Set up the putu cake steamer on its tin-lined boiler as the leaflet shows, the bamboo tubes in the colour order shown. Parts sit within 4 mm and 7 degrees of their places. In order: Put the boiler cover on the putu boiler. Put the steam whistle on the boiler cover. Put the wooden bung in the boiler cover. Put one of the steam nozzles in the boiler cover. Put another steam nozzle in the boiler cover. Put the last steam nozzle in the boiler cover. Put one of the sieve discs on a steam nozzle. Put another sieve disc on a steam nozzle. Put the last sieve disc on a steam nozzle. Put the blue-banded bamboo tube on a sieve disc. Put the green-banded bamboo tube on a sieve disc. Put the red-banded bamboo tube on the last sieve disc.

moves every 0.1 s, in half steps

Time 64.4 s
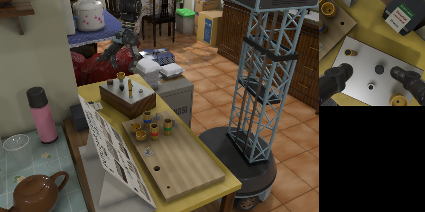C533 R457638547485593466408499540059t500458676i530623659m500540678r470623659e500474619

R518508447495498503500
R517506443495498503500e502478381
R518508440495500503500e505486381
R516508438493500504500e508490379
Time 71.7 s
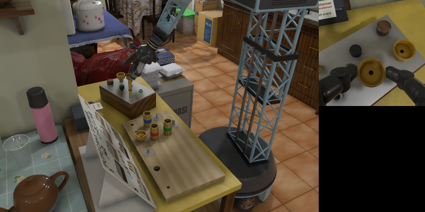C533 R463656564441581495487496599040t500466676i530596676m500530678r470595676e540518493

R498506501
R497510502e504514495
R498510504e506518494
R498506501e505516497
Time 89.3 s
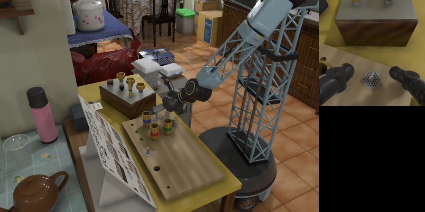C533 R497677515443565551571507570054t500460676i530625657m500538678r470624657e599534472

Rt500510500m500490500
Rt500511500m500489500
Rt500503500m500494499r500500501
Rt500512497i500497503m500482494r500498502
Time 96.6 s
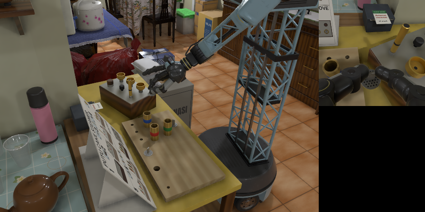C533 R490654528421559485475491596008t500483676i530600674m500515678r470606672e594529472

R449462592498464501500i500495502e390558526
R449476592500468500500e394574533
R452488583500474500500e405574535
R460498570498482501500e419570537
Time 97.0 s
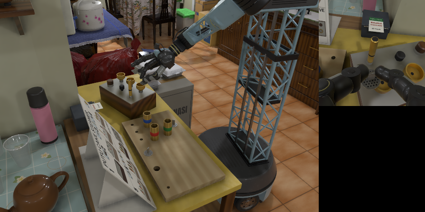C533 R480649545426559469456491590008t500483676i530596676m500515678r470606672e573541478

R469508554498488501500e442562532
R482516531
R490518514i500499500
hold
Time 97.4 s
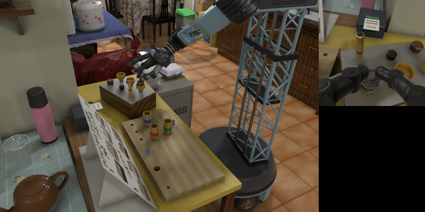C533 R477652550427559466453492588008t500483676i530595676m500515678r470606672e565550482

hold
R501500502
hold
R500500500
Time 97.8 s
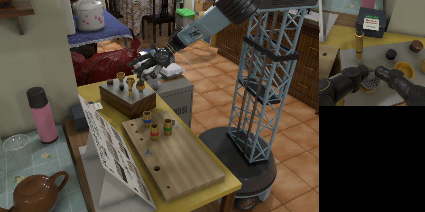C533 R477653550426559466453492588008t500483676i530594676m500515678r470606672e564550483

R498502497500498500500
R498502494500496500500
R499502496500496500500
R501502497500496500500
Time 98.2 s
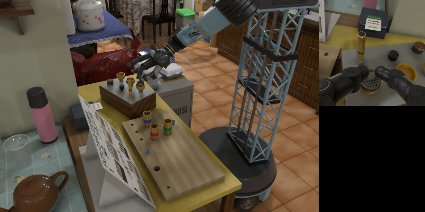C533 R477653549427559465451492587008t500483676i530594676m500515678r470606672e564550483

R500504500
R500506500
R500508500
R500508500e503508501
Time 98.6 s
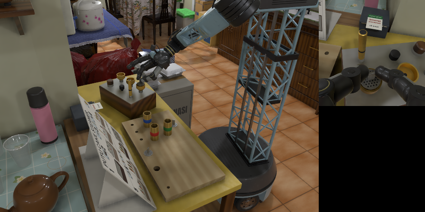C533 R477654549428559464450492586008t500483676i530594676m500515678r470606672e564552483

R501510502e506514501
R501512502
R500514500
R498512501
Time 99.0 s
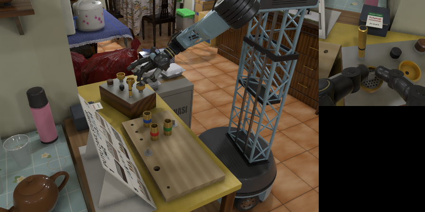C533 R477657549428559464450492586008t500483676i530594676m500515678r470606672e564554484

R500508500
hold
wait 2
Rt500505498m500493497r500501499
Rt500501500m500499500r500501500
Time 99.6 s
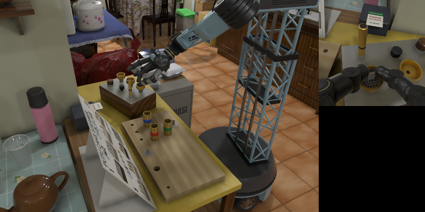C533 R477658549428559464450492586009t500483676i530594676m500515678r470604673e564554484

Rt500499500m500501500
hold
Rt500499500r500501500
Rt500499500m500500499r500498501
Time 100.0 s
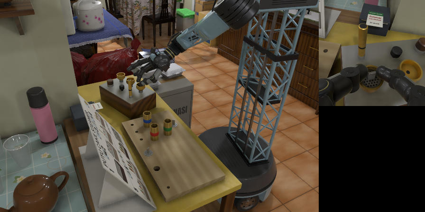C533 R477658549428559464450492586012t500482676i530594676m500517678r470607671e564554484

Rt500495500i500502499m500504500r500501500
Rt500493500i500514493m500506500r500508495
Rt500495499i500520489r500512492
Rt500498500r500515489
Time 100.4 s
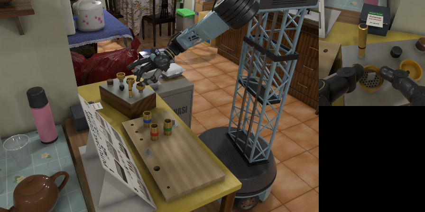C533 R477658549428559464450492586023t500476676i530610668m500522678r470613667e564554484

Ri500514490m500501500r500512491
Ri500511491r500509492
Ri500509493r500506495
hold
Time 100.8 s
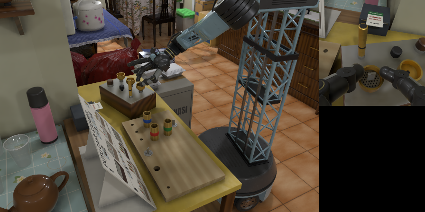C533 R477658549428559464450492586023t500476676i530623658m500522678r470624658e564554484

hold
R503482498t500498500m500502500
R509466492e514474488
R524464472500498500500e534468479
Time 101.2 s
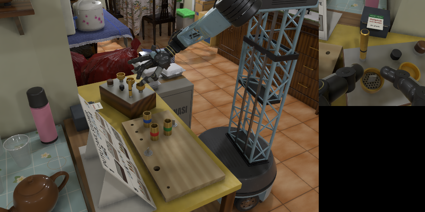C533 R478653548428559464450492586026t500475676i530624657m500524678r470625657e565552483

R541476450502496499500e554464473
R558496432502492499500e569468470
R566514422502490499500e578476472
R571528419502488496500e578484476
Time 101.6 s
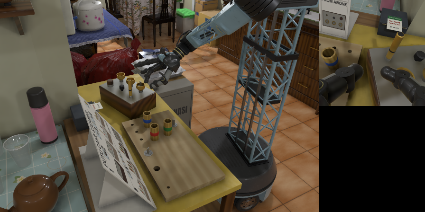C533 R490654534430560461445491583027t500474676i530624657m500524678r470625657e579545477

R571532419502488496500e579484478
R569536420502488496500e576492485
R568540423502488496500e575492486
R567544424502488496500e568496490
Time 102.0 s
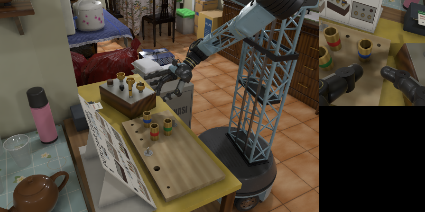C533 R505661517435562456438491578027t500474676i530624657m500524678r470625657e595543473

R562548427501490497500e563502494
R552552441502492499500e549512498
R540554456502494499500e537522502
R525550473501496497500e521526503
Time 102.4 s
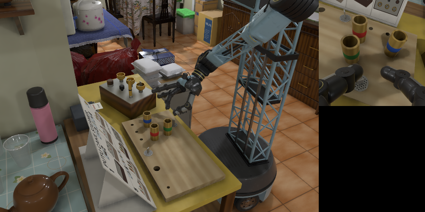C533 R515672505438563453434491575027t500474676i530624657m500524678r470625657e606545472

R513540487
R504522495
hold
hold
hold
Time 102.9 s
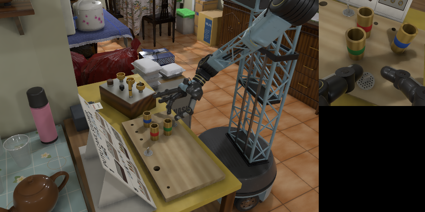C533 R516676504439564453434491574027t500474676i530624657m500524678r470625657e607548473

hold
Re486494500
Re470484498
Re458478499
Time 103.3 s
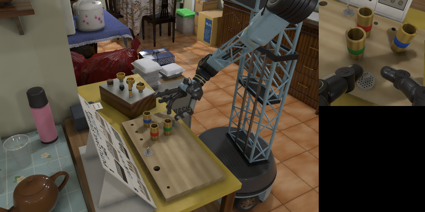C533 R516676504439564453434491574027t500474676i530624657m500524678r470625657e604547473

R500500500e454476500
R500502500500498500500e452478501
R502508499500496500500e459492503
R505514497500492500500e467504505
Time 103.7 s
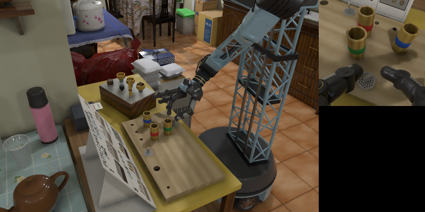C533 R516678504440564452432491573027t500474676i530624657m500524678r470625657e595543473

R505522497500490500500
R503524498500488500500
R500524500
R498520501
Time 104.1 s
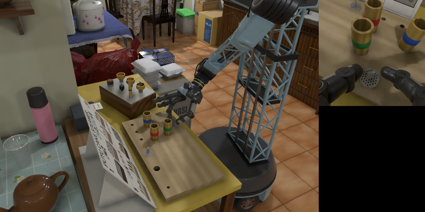C533 R517682503443564448428491569027t500474676i530624657m500524678r470625657e592548474

hold
R501504502
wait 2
Rt500502500m500499500
Rt500505500m500495500
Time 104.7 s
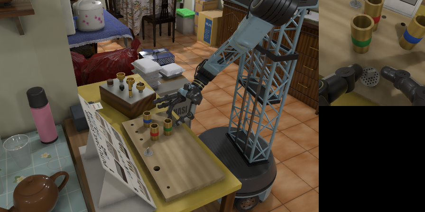C533 R517683503443564448428491569027t500474676i530624657m500524678r470625657e591549475

Rt500505500
Rt500505500m500495500
Rt500505500m500495500
Rt500505500m500495500
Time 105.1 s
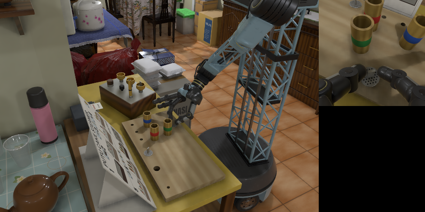C533 R517683503443564448428491569015t500480676i530624657m500518678r470625657e591549475

Rt500505500m500495500
Rt500501500m500499500
Rt500503499i500499501m500495498r500499501
Rt500506497i500494505m500489495r500496504
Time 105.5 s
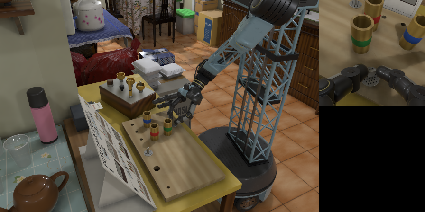C533 R517683503443564448428491569011t500482676i530624657m500516678r470624657e591549475

R500498500t500509496i500493506m500486494r500492507
R500486500i500492506r500491507
R498472501i500492506r500492506e506476494
R498454504i500492506r500492506e504462492
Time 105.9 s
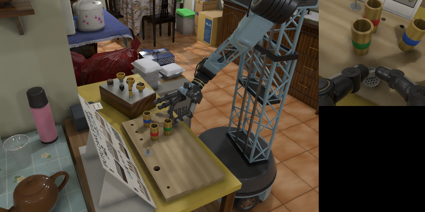C533 R517681503443564448428491569008t500483676i530615665m500515678r470614665e592547474

R498440504500502500500i500492505r500492505e504450492
R491424508500506500500i500492505r500492505e500434493
R484412516500506500500i500492505e496424493
R472408531500508500500i500492505r500494504e482424498
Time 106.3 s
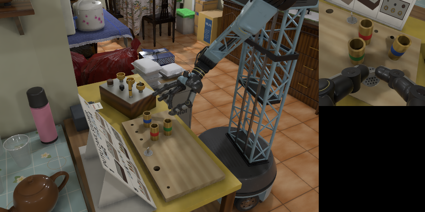C533 R515666505441564450430491571008t500483676i530605671m500515678r470606671e592534473

R461412543500510500500e468432502
R447424557500510500500
R439440567500510500500r500499500
R432460577500512500500r500501499e432492517
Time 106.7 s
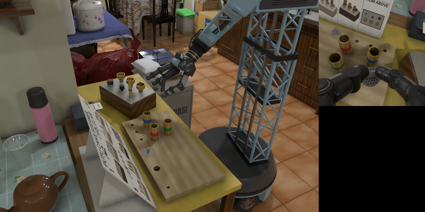C533 R505650517438564455435491576008t500483676i530599675m500515677r470601674e581522474

R427476581498512501500e427514520
R428486582498512501500r500498501e424522522
R426488583500512500500e418518529
R426490583500512500500e419516533
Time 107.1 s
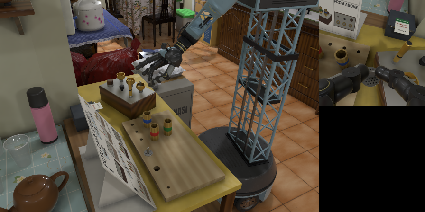C533 R490646534434564460442491581008t500483676i530599675m500515677r470600674e566525479

R426486583501512502500e421514536
R426490583501512502500e422512538
R428494582500510500500e423518542
R432502577500508500500e426524545
